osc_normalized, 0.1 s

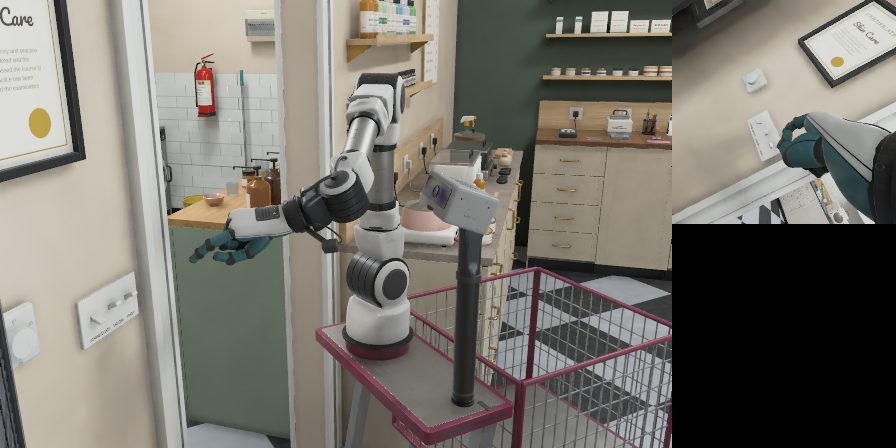R 697 107 1216, 37 -50 -78, 89 -3 45, 0, tips 33 78 94, 29 109 121, 6 40 64, -10 38 59. Camera 992 1131 1596, -43 -86 -28, -89 45 -1

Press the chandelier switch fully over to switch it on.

[0.106, -0.006, -0.086, -0.050, -0.050, -0.011, 1.00, 0.000, 0.000, 0.000, 0.000, 0.000, 0.000, 0.000, 0.000, 0.000, 0.000, 0.000, 0.000]
